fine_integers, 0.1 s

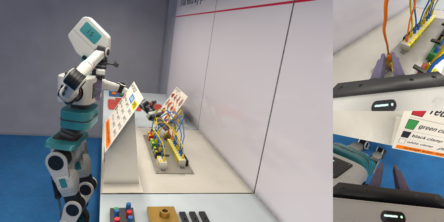R 212 -223 357, -5 -1 -100, 29 -96 0, 32. L 612 204 84, 74 -44 -51, -51 -86 0, 21. Base. Camera 659 -1840 752, -3 97 -25, 99 6 11
21170,-22260,35739,31022,4653,-741,3155,61194,20403,8450,24316,-6570,13901,2059,0,0,0

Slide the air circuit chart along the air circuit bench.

21117,-22250,35737,31021,4651,-734,3155,58725,21836,10951,24486,-6653,13728,2059,-1,-1,-1
